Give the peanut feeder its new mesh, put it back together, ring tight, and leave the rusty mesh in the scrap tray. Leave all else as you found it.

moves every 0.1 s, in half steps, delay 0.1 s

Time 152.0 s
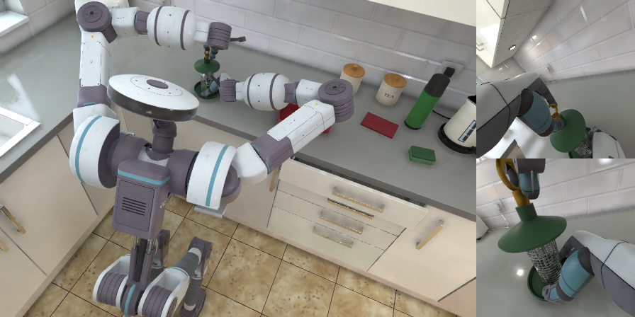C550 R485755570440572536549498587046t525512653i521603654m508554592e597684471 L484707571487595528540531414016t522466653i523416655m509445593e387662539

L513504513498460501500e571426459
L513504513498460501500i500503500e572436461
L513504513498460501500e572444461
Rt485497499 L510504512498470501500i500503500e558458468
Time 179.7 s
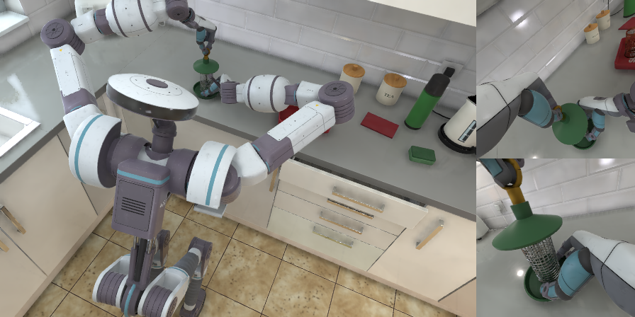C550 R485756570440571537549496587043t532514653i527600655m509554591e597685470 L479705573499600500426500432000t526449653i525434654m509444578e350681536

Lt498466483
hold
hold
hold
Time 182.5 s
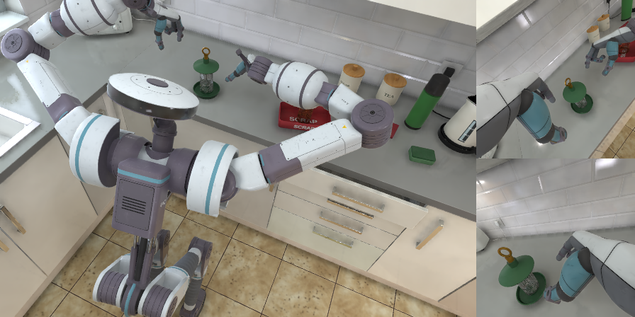C550 R513717552440573533549500587049t521511653i521605655m509554593e611669426 L444689560501600500431500428046t521487653i522397655m508446593e322681517

R508488495
hold
R500502500 L500502500
hold
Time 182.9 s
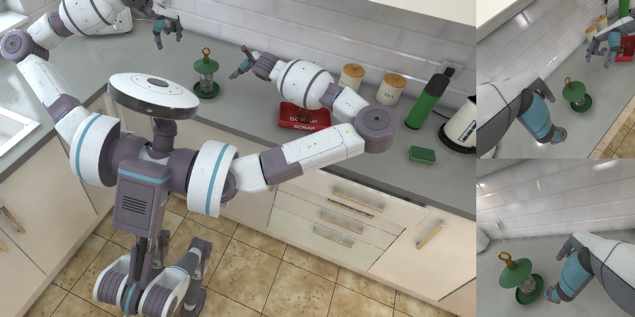C550 R516713550440573533548500588049t521511653i521605655m509554593e612669422 L444689560501600499430500428046t521487653i522397655m508446593e322681517

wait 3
L501498497
L498496494
L500496493
hold
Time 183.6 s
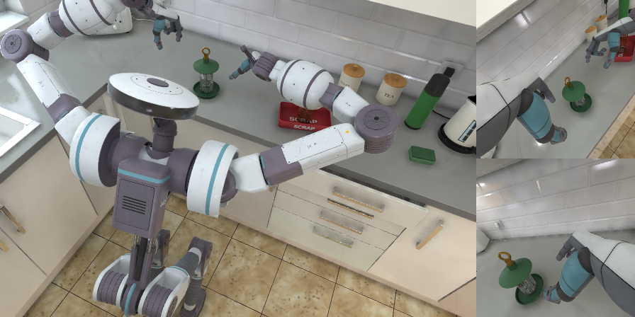C550 R516713550440573533548500588049t521511653i521605655m509554593e612669422 L444689559500600499430500428046t521487653i522397655m508446593e322681517

hold
hold
hold
hold
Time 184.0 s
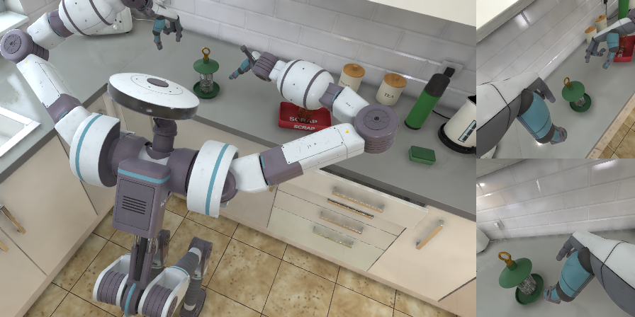C550 R516713550440573533548500588049t521511653i521605655m509554593e612669422 L444688559500600499430500428046t521487653i522397655m508446593e322681517

hold
hold
hold
hold
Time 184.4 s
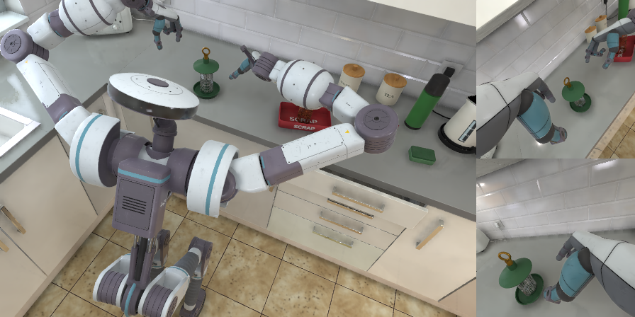C550 R516713550440573533548500588049t521511653i521605655m509554593e612669422 L444688559500600499430500428046t521487653i522397655m508446593e322681517

hold
hold
hold
hold
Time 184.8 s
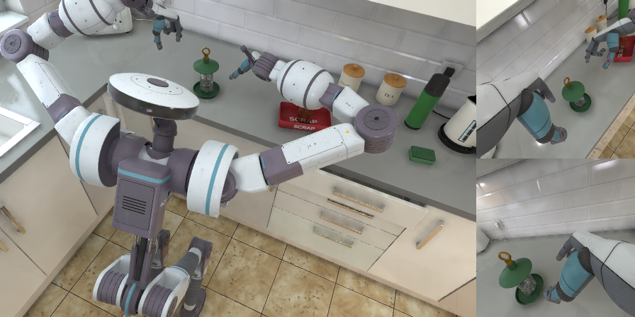C550 R516713550440573533548500588049t521511653i521605655m509554593e612669422 L444688559500600499430500428046t521487653i522397655m508446593e322681517

done
